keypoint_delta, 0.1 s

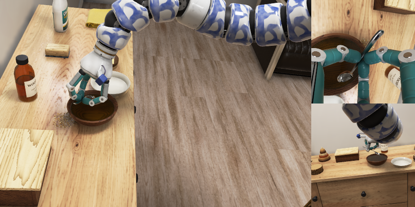R -135 584 686, -37 89 -26, -89 -27 36, 6, tips 0 -12 132, 8 6 131, -9 6 131. Camera 688, 8 64 77, 99 -13 0

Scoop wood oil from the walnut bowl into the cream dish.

R502504496496499502504501498t500501500i499499499m501499499
